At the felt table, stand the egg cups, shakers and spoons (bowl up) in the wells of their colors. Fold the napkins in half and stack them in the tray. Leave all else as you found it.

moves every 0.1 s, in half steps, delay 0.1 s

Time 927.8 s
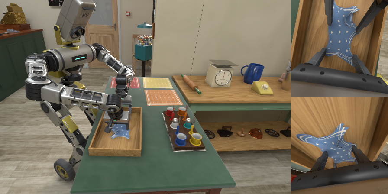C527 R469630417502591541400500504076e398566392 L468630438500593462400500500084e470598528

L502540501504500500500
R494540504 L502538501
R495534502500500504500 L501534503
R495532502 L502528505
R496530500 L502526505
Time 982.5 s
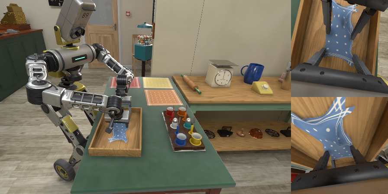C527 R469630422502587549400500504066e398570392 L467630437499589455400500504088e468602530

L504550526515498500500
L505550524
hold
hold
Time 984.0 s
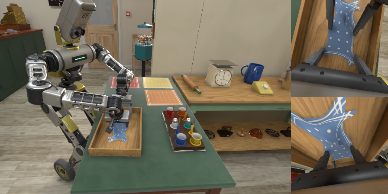C527 R469630422501587549400500503066e398570392 L468630440500591458400500501092e469602532

hold
hold
hold
hold
hold
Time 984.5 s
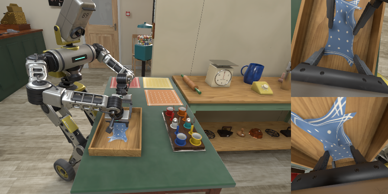C527 R469630423501587550400500503066e398570392 L468630441500591458400500500092e469602533

hold
hold
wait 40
L502550516
L503548512
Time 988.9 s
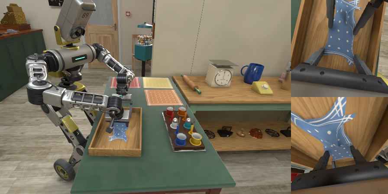C527 R469630423501586550400500503066e398570392 L468630442500591459400500500092e469602533

R495548482491502505500 L503548508515500500497
R494548484 L502548505
L504548502
R495548487 L503548499
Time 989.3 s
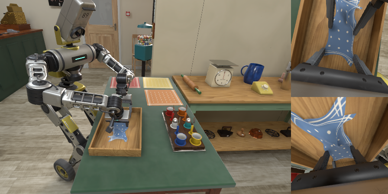C527 R469630423502587550400500503066e398570392 L468630442500592460400500500089e469602532

R494548489 L502548496
hold
L502548501506500501503
hold
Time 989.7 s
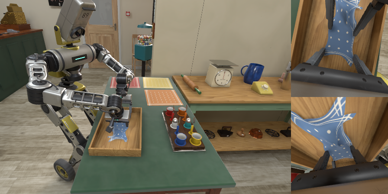C527 R469630423502587549400500503066e398570392 L468630441500592462400500500088e469601530

R494546489496500505500
hold
hold
hold
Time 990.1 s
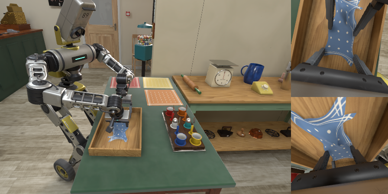C527 R469630423501587549400500503066e398570392 L468630441500592461400500500090e469601531

L501546503
R495546491 L502546501508500501500
R494546493 L501546498
L502546496
R493546495 L502546496
L502544494
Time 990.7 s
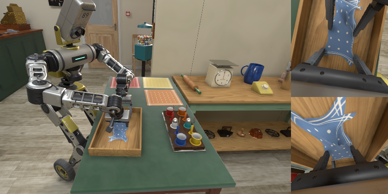C527 R469630423501587549400500503066e398570392 L468630440500592462400500500090e469601530

R494546498 L502544494
hold
hold
hold
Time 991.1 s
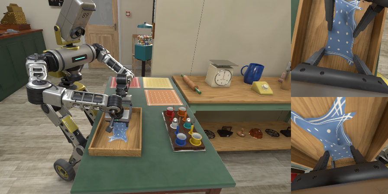C527 R469630423501588548400500503066e398570392 L468630439500593462400500500091e469600529

hold
hold
R494546498498500506500 L501544498
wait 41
R494540499 L502540501
R494534499 L502532501
R496530500 L501528503
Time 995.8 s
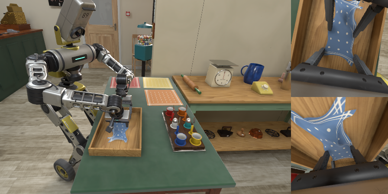C527 R469630422501588548400500503066e398570392 L468630439500593462400500500091e469600529

R496526500 L501524503506500502497
L501522503
L501522503504500502500
hold
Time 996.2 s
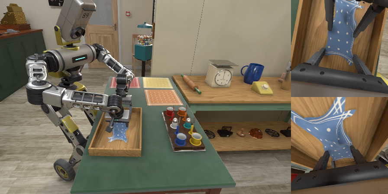C527 R469630422501588548400500503066e398570392 L468630439500593463400500500088e469600528

R494526498499500506500
hold
L501522503504500502503
hold
hold
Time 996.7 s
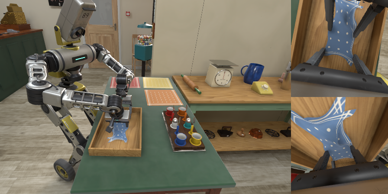C527 R469630422501588548400500503066e398570392 L468630439500593463400500500090e469600528

hold
R496518498 L501516503
R496514498 L501510503
R496508498 L501504503
R496504498 L502500501
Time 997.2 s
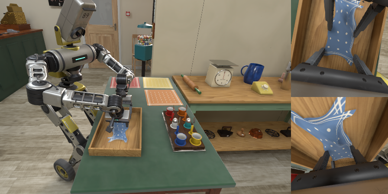C527 R469630422501588548400499503067e398570392 L468630439500593464400500501091e469600528

R496498498 L500494500
R497494501 L500490500
hold
L500498500
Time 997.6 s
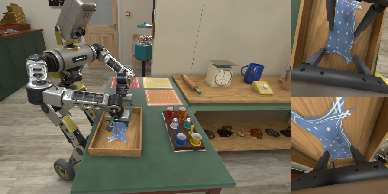C527 R468629422499588547400497503067e398569392 L468629440499593464400499500091e469599528

hold
hold
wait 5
R502494494 L500496491498500499500
R502488490 L501490483
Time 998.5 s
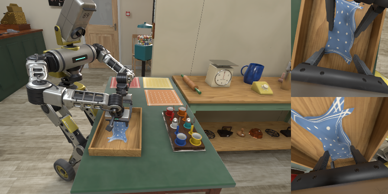C527 R468629422499588547400497503067e398569392 L468629439499593464400499500091e469599528

R505482485 L500484474496500500500
R504480480498498499491 L500482470494500499495
R505480478499498497500 L499482462494502499500
R505486474499498497485 L500486459491502500492
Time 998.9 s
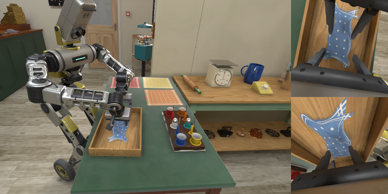C527 R469625419499588547400498502058e398568392 L468625433499592461400500501086e469597524

R506494472 L502492455491502500500
R507498475501498498489 L503498458492500499494
R505502478501498498500 L501500461492500499500
R504504480498498499494 L499502467494502499500
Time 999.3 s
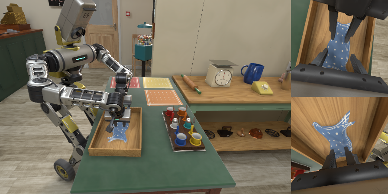C527 R471623413500588547400499501031e399567393 L468623424499590456400500502072e466595518

R505504485498498499500 L500502474496500500500
R503502488 L501502483496500498500
L501502492
L499500497500500500497
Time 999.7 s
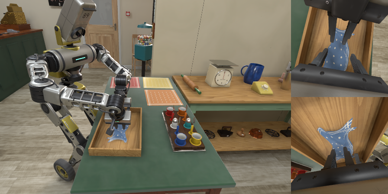C527 R471624410500588547400500500025e400568393 L468624419499588453400500502072e465594515

hold
L500500500
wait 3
R500502500 L499504502
R500506500 L501506503
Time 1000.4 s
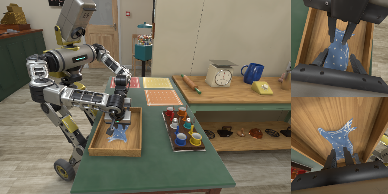C527 R471624410500588547400500500025e400568393 L468624419499588453400500502069e464594515

R500510500 L501510503
R500512500 L500512504
R500514500 L499512506
R500514500e497500501 L501512507498500499497
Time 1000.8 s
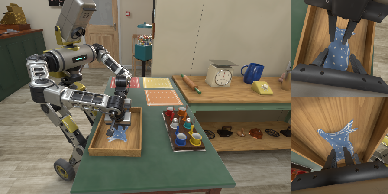C527 R471625410500588547400500500025e400568394 L468626420499588453400500502069e464595515

R500514500501500498500 L502514505
R500512500 L502514505
R500512500 L500512504
R500510500 L501512503
